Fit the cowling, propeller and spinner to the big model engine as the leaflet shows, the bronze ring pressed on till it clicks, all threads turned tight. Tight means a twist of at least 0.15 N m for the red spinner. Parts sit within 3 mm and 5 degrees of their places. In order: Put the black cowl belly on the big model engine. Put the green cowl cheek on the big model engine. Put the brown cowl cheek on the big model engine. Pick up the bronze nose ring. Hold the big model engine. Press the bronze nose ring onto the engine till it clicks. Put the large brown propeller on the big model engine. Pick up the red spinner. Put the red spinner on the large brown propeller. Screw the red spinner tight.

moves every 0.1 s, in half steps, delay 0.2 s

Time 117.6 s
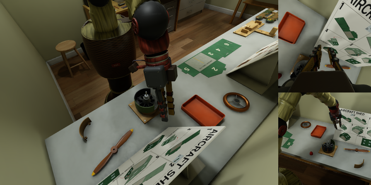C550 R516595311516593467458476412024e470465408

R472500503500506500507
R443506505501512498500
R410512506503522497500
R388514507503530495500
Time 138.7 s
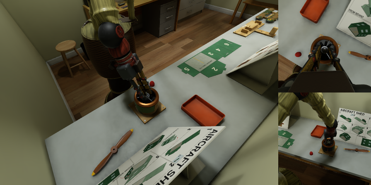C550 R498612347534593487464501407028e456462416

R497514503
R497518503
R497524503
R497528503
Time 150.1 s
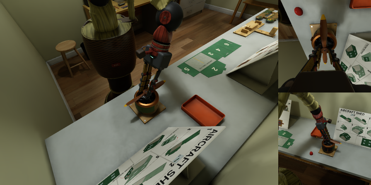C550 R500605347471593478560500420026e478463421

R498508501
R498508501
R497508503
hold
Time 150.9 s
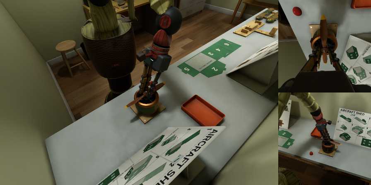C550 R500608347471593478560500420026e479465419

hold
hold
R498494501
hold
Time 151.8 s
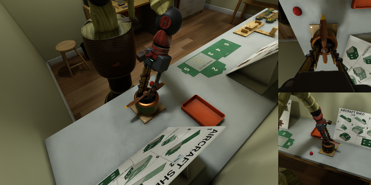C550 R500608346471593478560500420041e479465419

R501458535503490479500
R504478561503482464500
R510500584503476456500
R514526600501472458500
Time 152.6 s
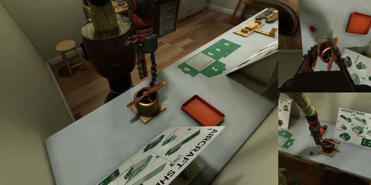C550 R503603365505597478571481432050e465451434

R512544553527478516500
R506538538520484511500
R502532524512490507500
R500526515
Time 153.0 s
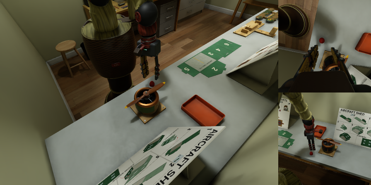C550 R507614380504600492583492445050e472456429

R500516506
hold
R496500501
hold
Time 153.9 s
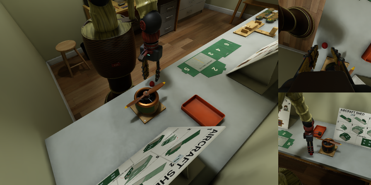C550 R507621384500600500586500449050e476460426

R501546502
R499534502
R497522503
R496510501
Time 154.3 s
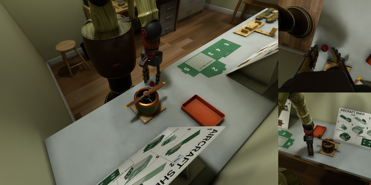C550 R508630384500600500586500449050e480466421

hold
hold
R499496502502498499460
R499496502502498499460
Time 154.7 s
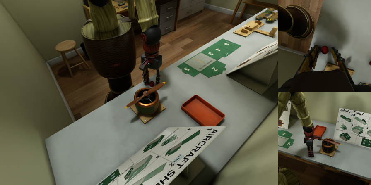C550 R508633384500600500586500449050e481468419

R498496501500500500460
hold
hold
hold
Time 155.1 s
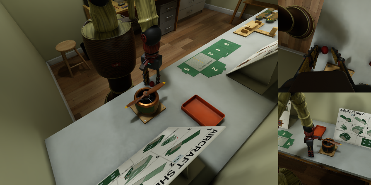C550 R508633384500600501587500450050e481468419

hold
hold
R498498501500500500460
R498498501500500500464
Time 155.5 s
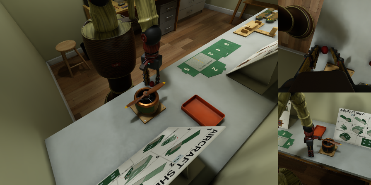C550 R508633384500600500587500450047e481468419

hold
hold
hold
hold
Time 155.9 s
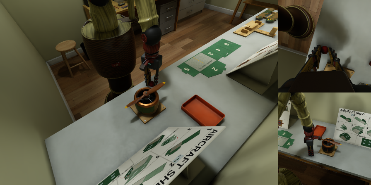C550 R508633384500600500587500450028e481468419

hold
hold
R496470501
R495442495497496497500
R488412472485488492500
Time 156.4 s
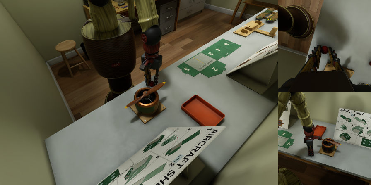C550 R508633384500600500587500450028e481468419

R480402449477480490500
R474396426470472487500
R472400412468468490500
R474404405477466498500
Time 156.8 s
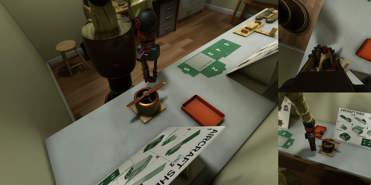C550 R506617377506599490591490459028e473458427

R479408406488466508500
R482426412504462515500
R485448421516458521500
R485478438527458522500
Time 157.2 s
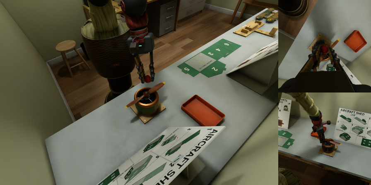C550 R502598359512597479597485484028e462451433

R488500454528462519500
R491522475520474513500
R494530491510486508500
R494528502
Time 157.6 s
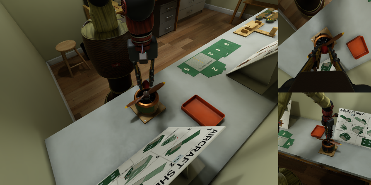C550 R500595346501600499600499510028e464455421

R497516503
R499506502
hold
R498498501
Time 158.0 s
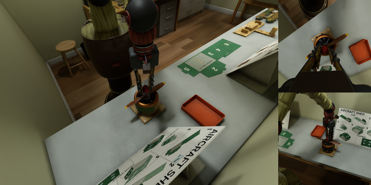C550 R499600346499600501599501513028e466459416

hold
hold
hold
hold
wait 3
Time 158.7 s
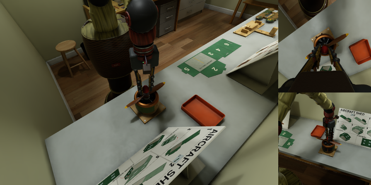C550 R499601346499600501599501513028e467460416

R498498501
R501502502499500498500
R501506502
R499508502
R499508502
R498506501
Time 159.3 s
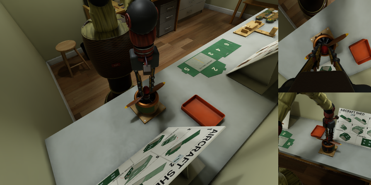C550 R500602346500600501599500513028e467460415

R498506501
R496506501
R497506503
hold
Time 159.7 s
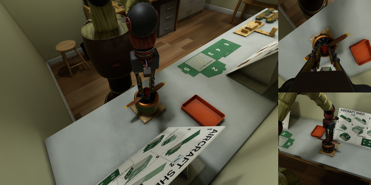C550 R500604346500600501599500513028e467461414

hold
R498502501500548500500
R498502501500598500500
R498502501500626500500
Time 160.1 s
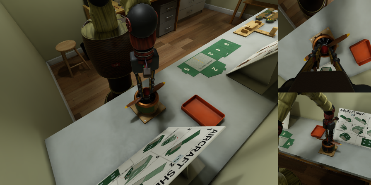C550 R500604346500600501599500512028e467461414

R498502501500628500500
R498502501499630498500
R498502501499630498500
R498502501501630498500
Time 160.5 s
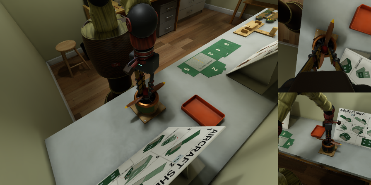C550 R500604346500600501582500443028e467462414

R500502500502630499500
R500500500500630500500
R500500500500630500500
R500500500499630498500
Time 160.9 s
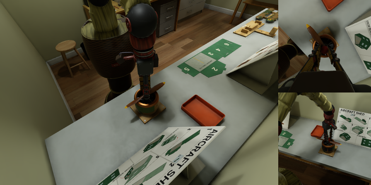C550 R499604346499600501496501400028e467462414

R499500498499630498500
R499500498499630498500
R499500498499630498500
R499500498499630498500
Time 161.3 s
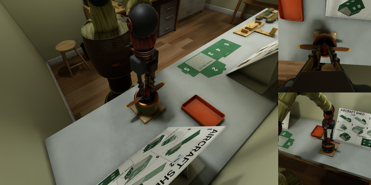C550 R499604346499600501420500440028e468462414

R499500498499630498500
R498500499499630498500
R498500499499630498500
R498500499500630500500
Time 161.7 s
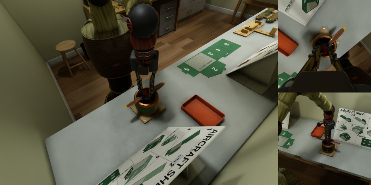C550 R500604346499600502403499524028e468462414

R498500499500630500500
R498500499498630501500
R498500499498630501500
R496500499500630500500
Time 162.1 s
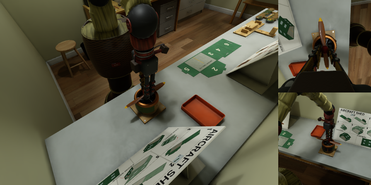C550 R500604346500600502457498590028e467462414

R496500499500630500500
R496500499500630500500
R496500499500622500500
R496500501500580500500
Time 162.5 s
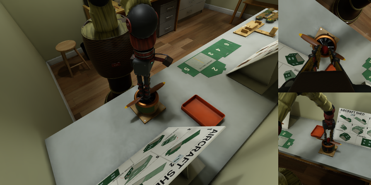C550 R500604346500600501543499590028e467462414

R496500501500534500500
R496500501500508500500
hold
hold
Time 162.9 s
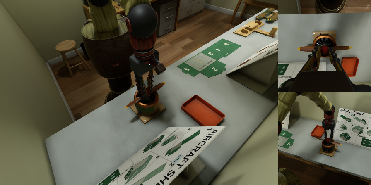C550 R500604346500600501579499561028e467462414

R499496502
hold
hold
hold
R496498501500496500513
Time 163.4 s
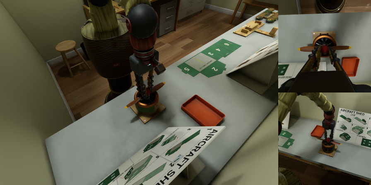C550 R500604346500600501580499561028e467462414

R496500501500486500500
R496500501500446500500
R496500501500402500500
R496500501498376501500
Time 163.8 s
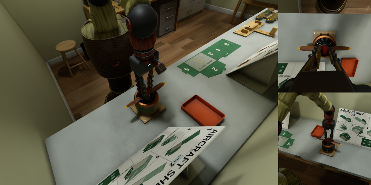C550 R500604346500600501575499566028e467462414

R498498501498372499500
R498494501499372498500
R497496503500370500500
R496496501498370501500
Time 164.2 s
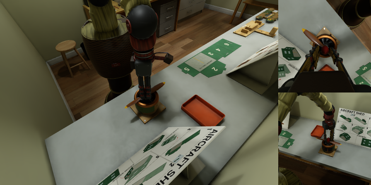C550 R500605346500600501502499600041e467462414

R497498503498372501500
R498496501500372500500
R499498502500372500500
R498496501500372500500
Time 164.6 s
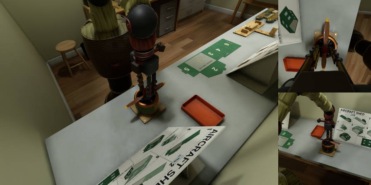C550 R500605346500600501424499565041e467462414

R497498503500372500500
R496496501498372501500
R497498503498372499500
R497496503499370498500
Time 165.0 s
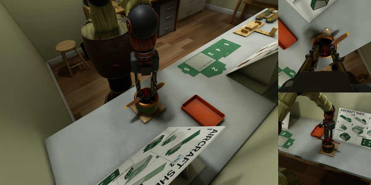C550 R500605346500600502402500482041e467463414

R499496502500370500500
R498496501498372501500
R498496501498372501500
R496496501498372501500
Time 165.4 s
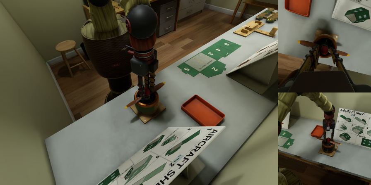C550 R500605346500600501453501412041e467463414

R498496501498372501500
R499498502500372500500
R499496502500372500500
R496496501499370498500
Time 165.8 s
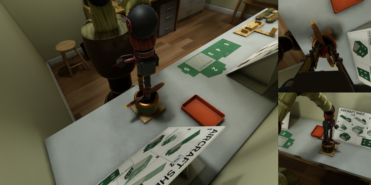C550 R500605346500600501538501408041e467463415

R496496501499370498460
R496496501498372499500
R499496502498382501500
R499496502498426501500
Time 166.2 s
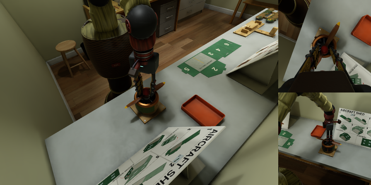C550 R500605346500600501596500472041e467463415

R499498502500482500500
R498498501500550500500
R498498501502598499500
R498498501502624499500
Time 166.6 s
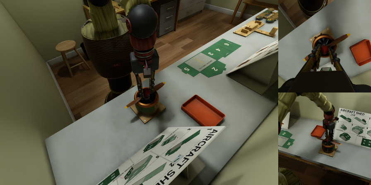C550 R500605346500600501599500510028e467463415

R498498501500628500500
R498498501500628500500
R498498501500630500500
R500496500502630499500
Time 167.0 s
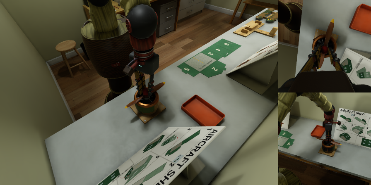C550 R499605346500600501581501442028e467463415

R500496500501628498500
R500496500499628498500
R500496500500630500500
R500496500500630500500
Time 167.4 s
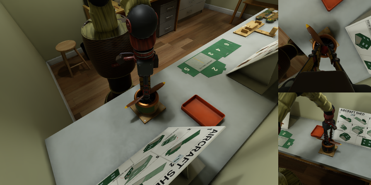C550 R499605346500600501495501400028e467463415

R499496498499628498500
R499496498499628498500
R499496498499628498500
R499496498499630498500
